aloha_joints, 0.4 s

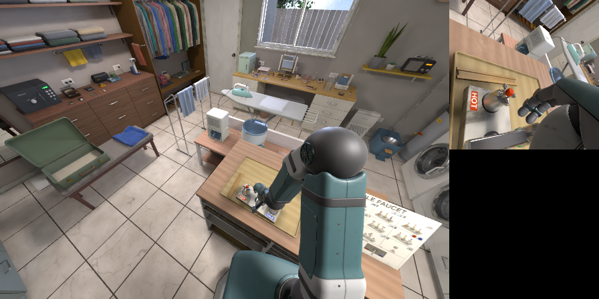R joints -20 32 141 -32 -14, 438 144 182, 8 -13 -99, 86 52 0, 60, tips 15 9 124, 23 84 125, 6 84 125. Torso joints 847. Base. Camera 16 199 941, 66 22 -71, 32 -95 0
[-0.347, 0.561, 2.467, -0.550, -0.248, 0.62, 0.015, 0.009, 0.124, 0.023, 0.084, 0.125, 0.006, 0.084, 0.125, 0.847, 0.000, 0.000, 0.000]

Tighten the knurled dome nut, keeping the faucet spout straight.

[-0.367, 0.657, 2.433, -0.610, -0.278, 0.62, 0.016, 0.010, 0.124, 0.023, 0.084, 0.125, 0.006, 0.084, 0.125, 0.847, 0.000, 0.000, 0.000]
